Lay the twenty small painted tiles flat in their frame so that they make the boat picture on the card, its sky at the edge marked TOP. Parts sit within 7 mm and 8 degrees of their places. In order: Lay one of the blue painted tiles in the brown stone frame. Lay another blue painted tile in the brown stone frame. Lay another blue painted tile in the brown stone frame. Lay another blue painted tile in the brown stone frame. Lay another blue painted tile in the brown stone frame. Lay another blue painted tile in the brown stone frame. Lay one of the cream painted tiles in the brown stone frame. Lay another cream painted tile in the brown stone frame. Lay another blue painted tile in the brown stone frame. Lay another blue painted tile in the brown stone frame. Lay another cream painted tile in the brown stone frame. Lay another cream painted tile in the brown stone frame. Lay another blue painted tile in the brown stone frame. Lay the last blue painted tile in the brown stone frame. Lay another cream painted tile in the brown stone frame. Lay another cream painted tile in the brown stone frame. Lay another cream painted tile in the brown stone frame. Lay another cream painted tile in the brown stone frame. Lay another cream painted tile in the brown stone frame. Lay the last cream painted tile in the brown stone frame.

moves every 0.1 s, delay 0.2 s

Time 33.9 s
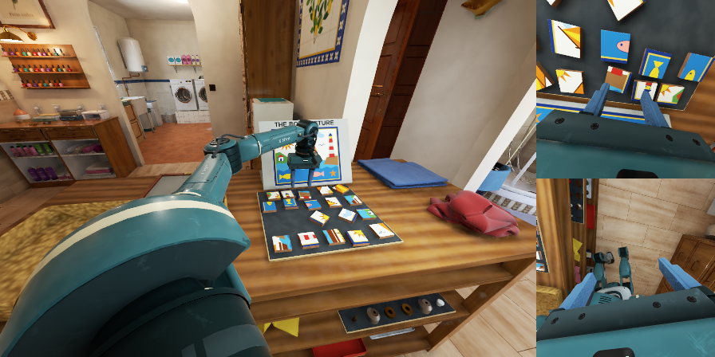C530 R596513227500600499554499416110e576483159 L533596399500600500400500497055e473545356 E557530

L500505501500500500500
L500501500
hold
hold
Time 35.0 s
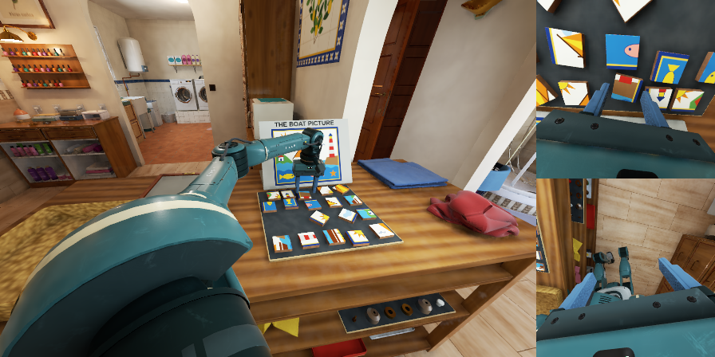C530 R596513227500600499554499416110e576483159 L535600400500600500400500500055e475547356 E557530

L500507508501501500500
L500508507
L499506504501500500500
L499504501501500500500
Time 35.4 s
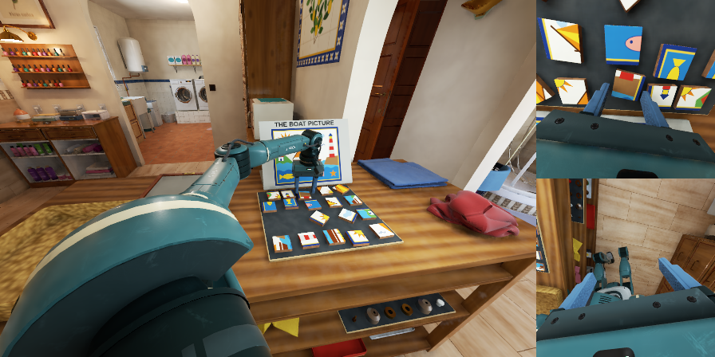C530 R596513227500600499554499416110e576483159 L535603402500600501400500502055e477548356 E557530

L500502500
hold
hold
L500500500500500500490
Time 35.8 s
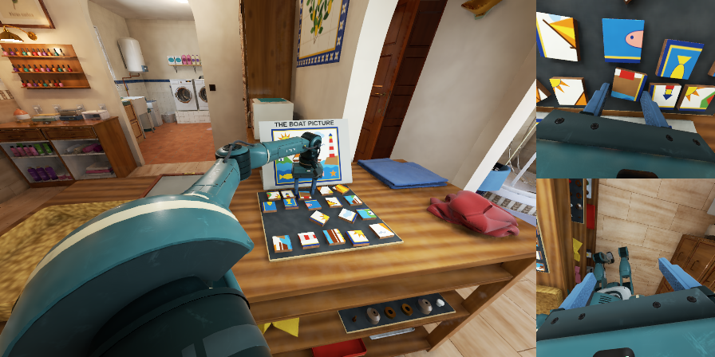C530 R596513227500600499554499416110e576483159 L535604403500600502400500502055e477548356 E557530

hold
hold
hold
L500500500500500500494
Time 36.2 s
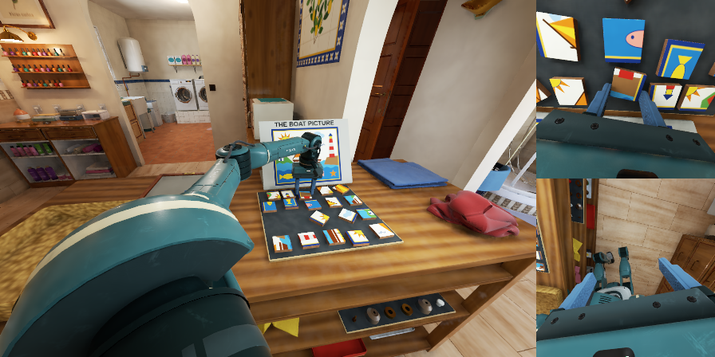C530 R596513227500600499554499416110e576483159 L535604403500600502400500502049e477548356 E557530

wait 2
L500495500
L498488500500499500500
L493478501500494500500
L486470502500488500500
L475470502500479500500
L466475503500471500500
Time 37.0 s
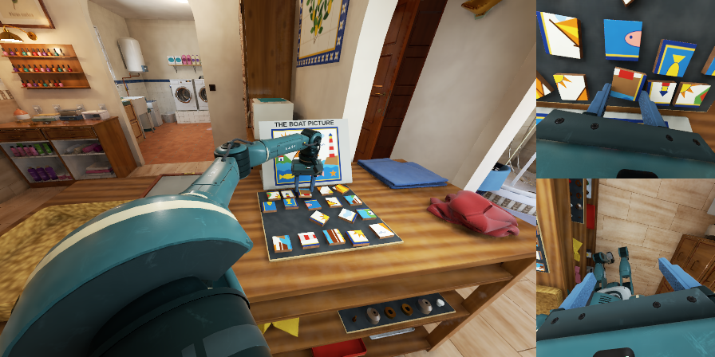C530 R596513227500600499554499416110e576483159 L533598403500600502400500496049e474545356 E557530

L462483504499467500500
L461488504499466500500
L461494503500466500500
L461497503500466500500
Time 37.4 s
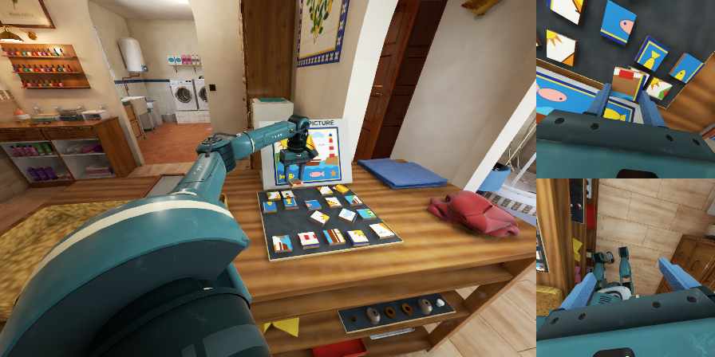C530 R596513227500600499554499416110e576483159 L519589405500600501410500455049e462543355 E557530

L461500503500466500500
L461500504500465500500
L461499504500466500500
L461499503499466500500
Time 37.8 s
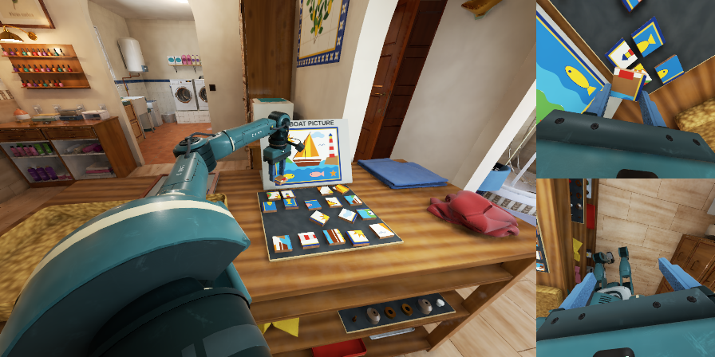C530 R596513227500600499554499416110e576483159 L503588406499600501443501418049e449543353 E557530

L462500503499466500500
L461500503500466501500
L461500503500466501500
L462500503500466500500
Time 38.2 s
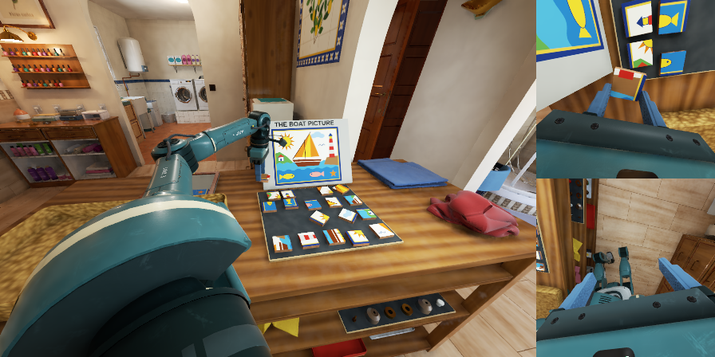C530 R596513227500600499554499416110e576483159 L486588407500600500490500401049e439543349 E557530

L462500504500466500500
L461500504500466500500
L461500504501466500500
L461499503501466500500
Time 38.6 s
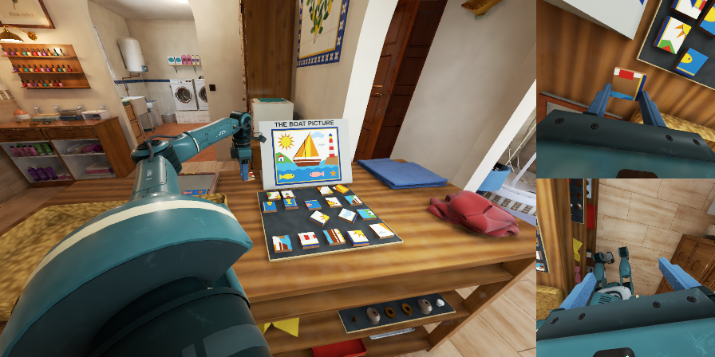C530 R596513227500600499554499416110e576483159 L470588409499600500539500408049e431542345 E557530

L462499503500466500500
L461500503500466500500e488502493
L462502504500466500500e489503494
L462504504500466500500e491502493
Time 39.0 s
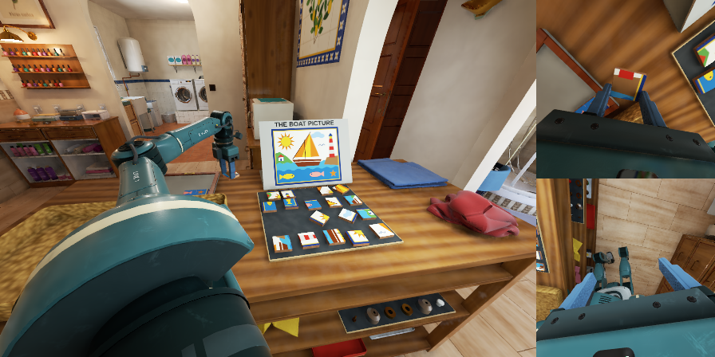C530 R596513227500600499554499416110e576483159 L454588410500600500579500438049e425542341 E557530

L462508503500466500500e492500494
L463514503500468500500
L469521503500473500500
L476524502501479501500
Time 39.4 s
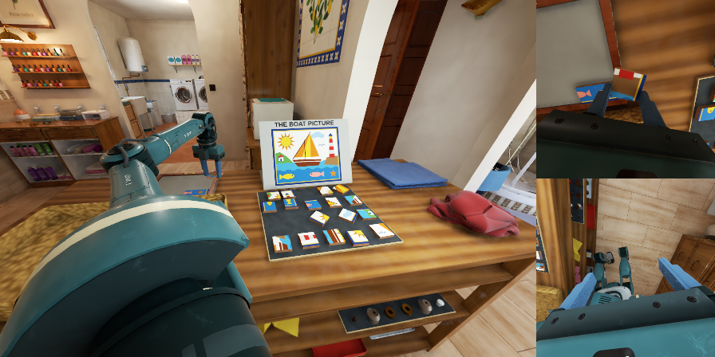C530 R596513227500600499554499416110e576483159 L437591412500600500599500483049e422542338 E557530

L486521501501488501500
L495514501500495500500
L499507500
hold
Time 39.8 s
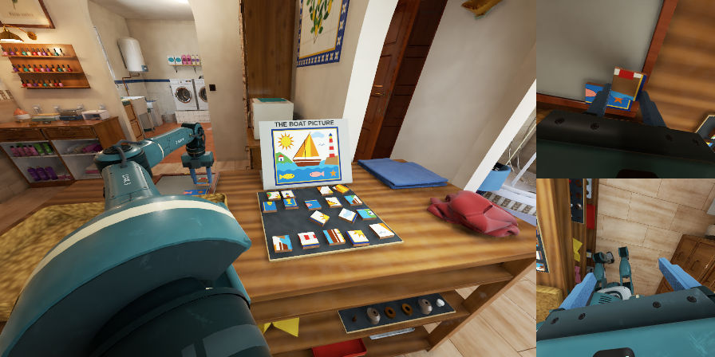C530 R596513227500600499554499416110e576483159 L429600412500600500600500509049e421542338 E557530

L500500500
hold
hold
hold
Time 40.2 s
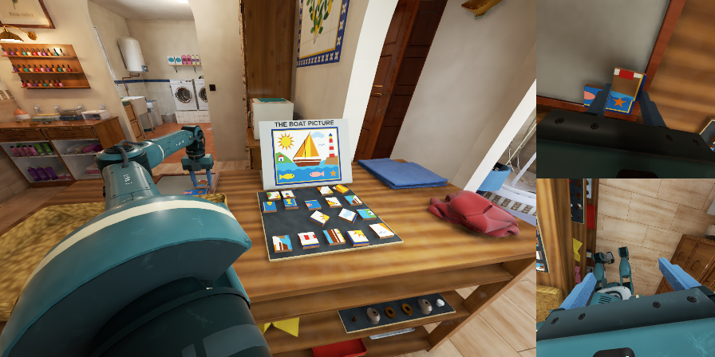C530 R596513227500600499554499416110e576483159 L429601412500600500600500510049e421542338 E557530

hold
L500501501
L500502501
L499504501
L499506502
L499507501
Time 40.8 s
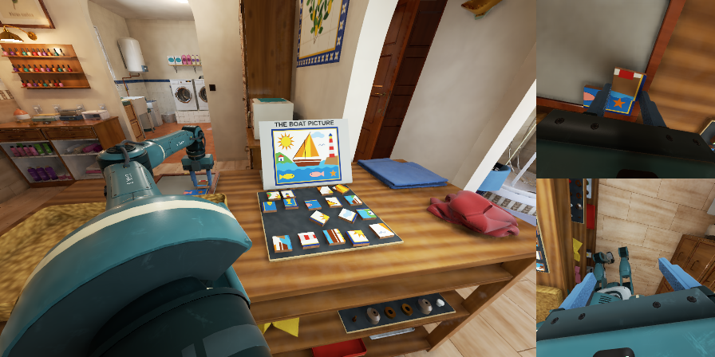C530 R596513227500600499554499416110e576483159 L428601413500600500600500510049e422542338 E557530

L500507500
L500505500
L500504500
hold
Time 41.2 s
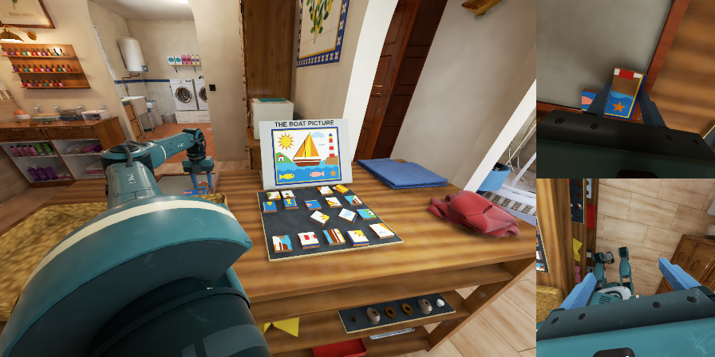C530 R596513227500600499554499416110e576483159 L428604413500600500600500510049e422543339 E557530

L501500499
L501500498
L501500498
L501500499
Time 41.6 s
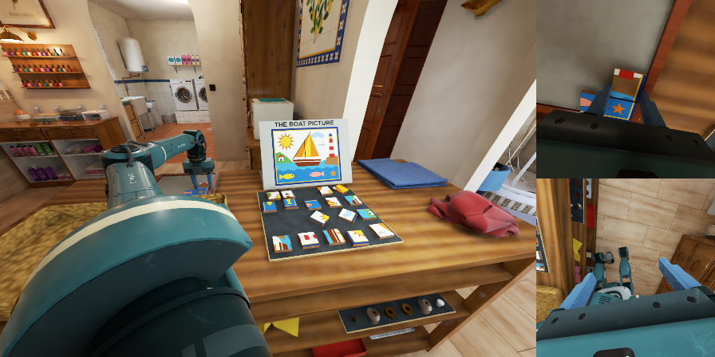C530 R596513227500600499554499416110e576483159 L429605413500600500600500510049e422543338 E557530

hold
L501500500
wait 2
L501500500500500500510
L501500500500500500507
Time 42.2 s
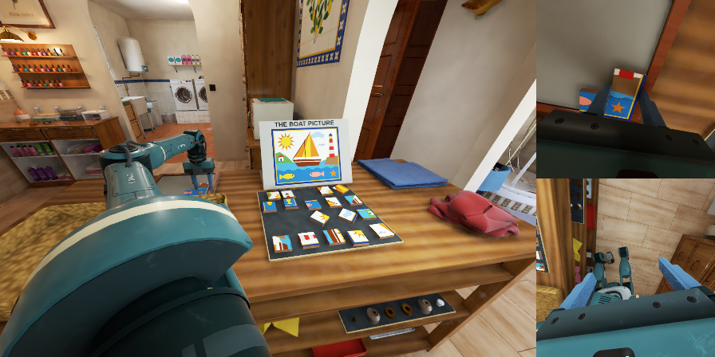C530 R596513227500600499554499416110e576483159 L429605413500600500600500510049e422542338 E557530

hold
hold
L499499500
L500494500
L502488499500501500500
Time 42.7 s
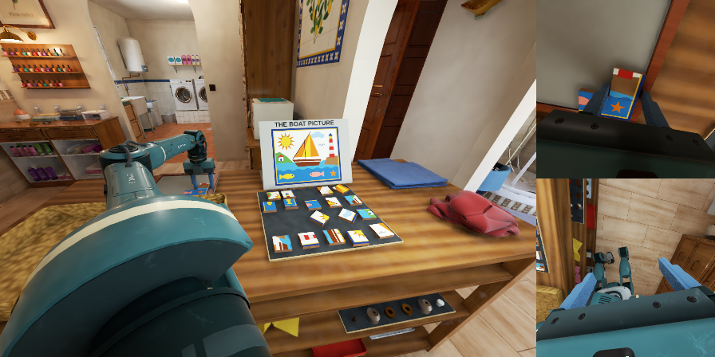C530 R596513227500600499554499416110e576483159 L429605413500600500600500510056e422542338 E557530

L513482496500506500500
L527479493500511500500
L544484490500517500500
L556491487500521500500
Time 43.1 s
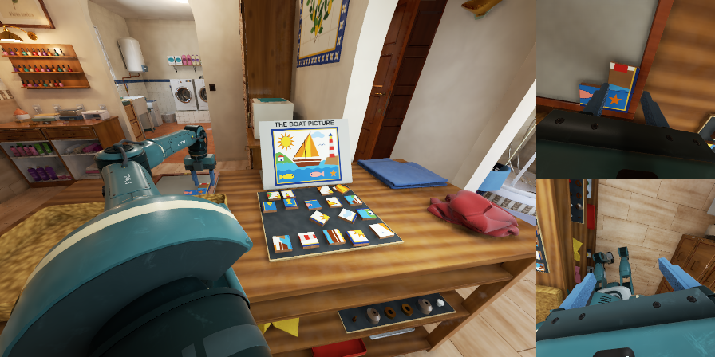C530 R596513227500600499554499416110e576483159 L435598411500600500600500501056e421542337 E557530

L562496485500524500500
L564499485500525500500
L565500484500525500500
L565501484499524500500
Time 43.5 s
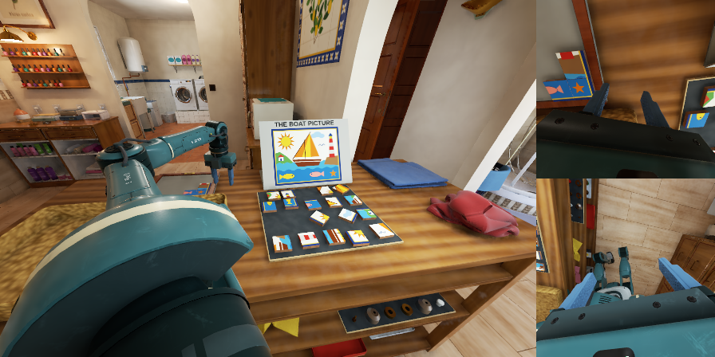C530 R596513227500600499554499416110e576483159 L460596405500600501595501469056e423542340 E557530

L564500485499524500500
L563500485500524500500
L564500484500525499500
Re500500500 L564500484500525499500e536501517
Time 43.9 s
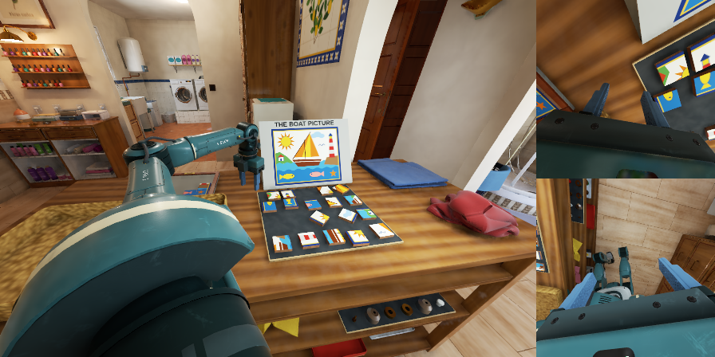C530 R596513227500600499554499416110e576483159 L487596398499600501578501437056e434543346 E557530

L564500485500524500500e540499517
L565499485500524500500
L564501484499524500500
L562501485500524499500
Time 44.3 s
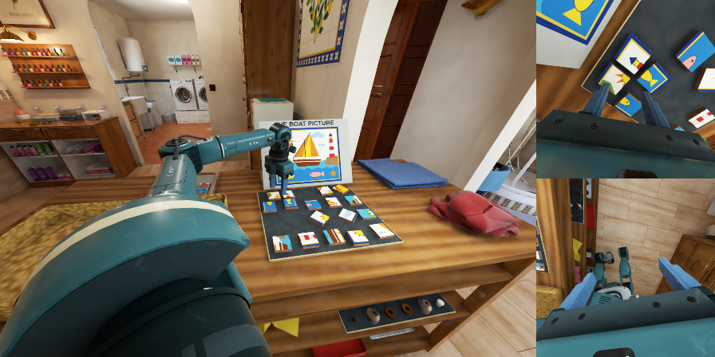C530 R596513227500600499554499416110e576483159 L514595392499600501551501414056e450543353 E557530

L553503487500521499500
L543506489500516500500
L527510493500510500500
L512511497500505499500
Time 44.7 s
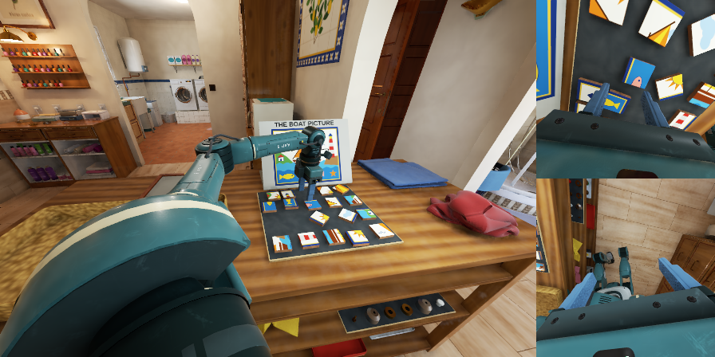C530 R596513227500600499554499416110e576483159 L537597386499600500522500403056e469544356 E557530

L503507500
L500503500
hold
hold
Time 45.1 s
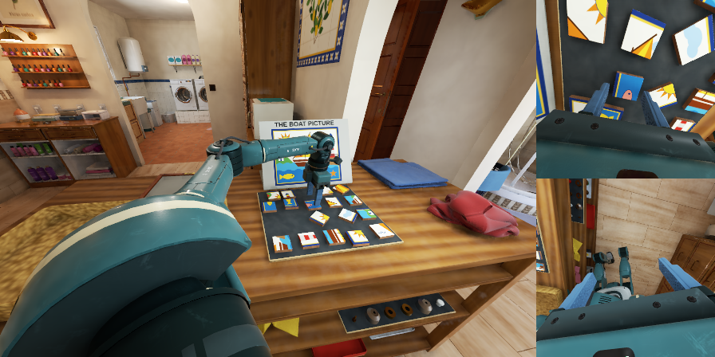C530 R596513227500600499554499416110e576483159 L540600386500600500518500402056e471545356 E557530

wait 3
L500502500
L500504500
L500509499
L500511498500501501500
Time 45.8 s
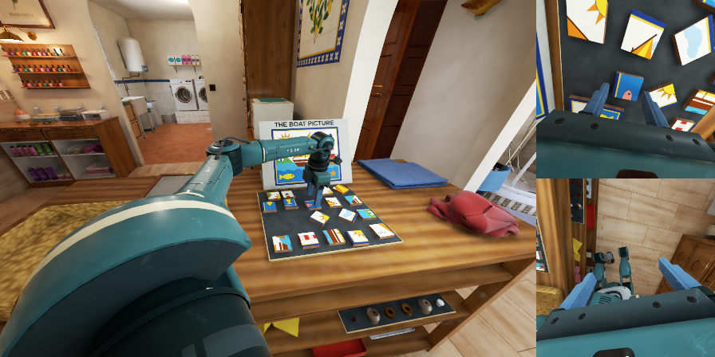C530 R596513227500600499554499416110e576483159 L540600386500600500518500402056e471546356 E557530

L500510499
L500507500
hold
L500501500
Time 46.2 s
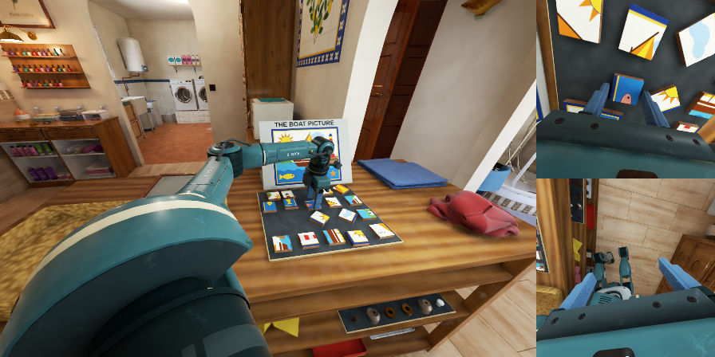C530 R596513227500600499554499416110e576483159 L540604385499600500517500401056e471547356 E557530

L500500500500500500489
hold
hold
hold
